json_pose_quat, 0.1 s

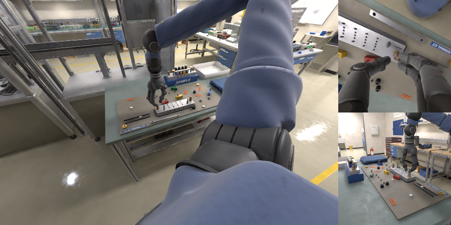R 564 -464 102, 0 0 -100, 10 99 0, 19, tips 0 -21 176, 15 20 178, -15 20 178. Base. Head -48 44. Camera 109 -69 584, 48 -53 -70, -74 -67 0
{"arm": {"position": [0.564, -0.464, 0.102], "rotation": [0.001, -0.051, -0.999, 0.000], "gripper": 0.019, "thumb": [0.000, -0.021, 0.176], "index": [0.015, 0.020, 0.178], "middle": [-0.015, 0.020, 0.178]}, "base": [0.000, 0.000, 0.000], "head": [-0.839, 0.767]}

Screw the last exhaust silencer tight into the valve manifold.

{"arm": {"position": [0.566, -0.463, 0.102], "rotation": [0.002, 0.159, -0.987, 0.000], "thumb": [0.000, -0.022, 0.176]}, "head": [-0.838, 0.766]}
